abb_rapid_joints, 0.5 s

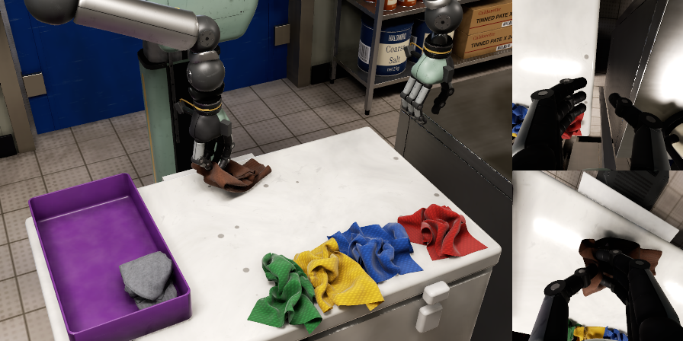R joints 113 30 -117 120 -67 11 59, 435 -124 928, -3 1 -100, -48 87 2, 3, tips 0 -8 142, 23 7 145, 0 13 147, -23 8 145. L joints 128 46 -135 94 -73 24 41, 555 368 1003, 0 1 -100, 0 100 1, 34, tips 0 26 145, 23 -25 147, 0 -25 147, -23 -25 147. Torso joints 715. Base. Camera 1524 -527 1780, -72 34 -60, 43 90 0
T_ROB_R: MoveAbsJ [113.0,29.7,-116.6,120.4,-66.9,11.4,59.0], vmax, fine, tool0;
T_ROB_R: g_MoveTo 2.9;
T_ROB_R: Set_thumb [0.0,-7.8,142.1];
T_ROB_R: Set_index [23.0,6.9,144.5];
T_ROB_R: Set_middle [0.0,12.7,146.7];
T_ROB_R: Set_ring [-23.0,7.7,144.5];
T_ROB_L: MoveAbsJ [128.2,45.6,-135.3,93.5,-72.8,24.1,40.8], vmax, fine, tool0;
T_ROB_L: g_MoveTo 33.8;
T_ROB_L: Set_thumb [0.0,26.4,145.0];
T_ROB_L: Set_index [23.0,-24.8,146.7];
T_ROB_L: Set_middle [0.0,-25.1,147.0];
T_ROB_L: Set_ring [-23.0,-24.7,146.7];
Set_torso [714.9];
Set_base [0.0,0.0,0.0];

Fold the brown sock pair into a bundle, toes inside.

T_ROB_R: MoveAbsJ [117.0,16.6,-116.8,119.5,-69.7,13.0,77.0], vmax, fine, tool0;
T_ROB_R: g_MoveTo 0.0;
T_ROB_R: Set_thumb [0.0,-1.7,139.3];
T_ROB_R: Set_index [23.0,5.7,143.7];
T_ROB_R: Set_middle [0.0,5.3,144.2];
T_ROB_R: Set_ring [-23.0,6.2,143.9];
T_ROB_L: MoveAbsJ [128.3,45.6,-135.3,93.5,-72.9,24.1,40.8], vmax, fine, tool0;
T_ROB_L: g_MoveTo 33.5;
T_ROB_L: Set_thumb [0.0,26.5,144.9];
T_ROB_L: Set_middle [0.0,-25.2,146.9];
T_ROB_L: Set_ring [-23.0,-24.8,146.6];
Set_torso [713.9];
Set_base [-0.2,0.0,0.0];
